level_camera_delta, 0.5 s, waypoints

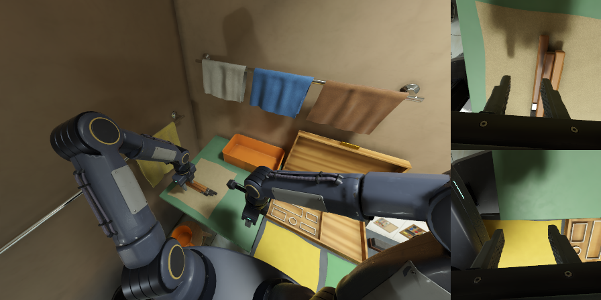R 95 567 220, 1 100 0, 43 0 90, 58. L -190 673 418, 0 100 0, 50 0 86, 39. Base. Head 15 45. Camera 736, 0 71 71, 100 0 0

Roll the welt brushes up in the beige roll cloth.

R402551544500506501493 L462505489500500500497 B500500500 E501500
